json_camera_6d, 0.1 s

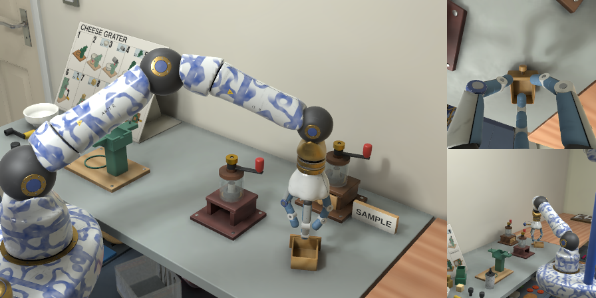R 182 172 1333, -1 88 47, 78 31 -55, 35, tips 0 -25 147, 22 13 147, -22 13 147. Base. Camera 1708, 0 -88 -47
{"arm": {"position": [0.182, 0.172, 1.333], "rotation": [0.631, -0.362, 0.686, 0.776, 0.306, -0.552], "gripper": 0.035, "thumb": [0.000, -0.025, 0.147], "index": [0.022, 0.013, 0.147], "middle": [-0.022, 0.013, 0.147]}, "base": [0.000, 0.000, 0.000]}

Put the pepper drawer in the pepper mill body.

{"arm": {"position": [0.184, 0.176, 1.337], "rotation": [0.631, -0.362, 0.686, 0.775, 0.306, -0.553], "gripper": 0.035, "thumb": [0.000, -0.025, 0.147], "index": [0.022, 0.013, 0.147], "middle": [-0.022, 0.013, 0.147]}, "base": [0.000, 0.000, 0.000]}
